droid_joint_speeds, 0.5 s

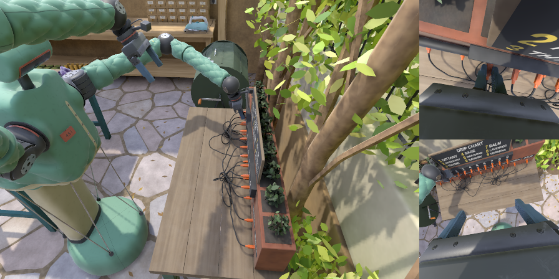R joints 154 26 -109 119 -64 74 84, 555 35 1381, 50 0 -87, 1 -100 0, 110. L joints 102 51 -110 95 81 -64 47, 909 345 963, 37 0 -93, 0 -100 0, 12. Torso joints 633. Base. Camera 817 -717 1761, -7 73 -68, 100 8 -1

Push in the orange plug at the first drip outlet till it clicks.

[0.00, 0.00, 0.00, 0.00, 0.00, 0.00, 0.00, 0.00, -0.01, -0.03, 0.01, -0.07, 0.07, -0.04, -0.06, 1.00, 0.000, 0.000, 0.000, 0.002]
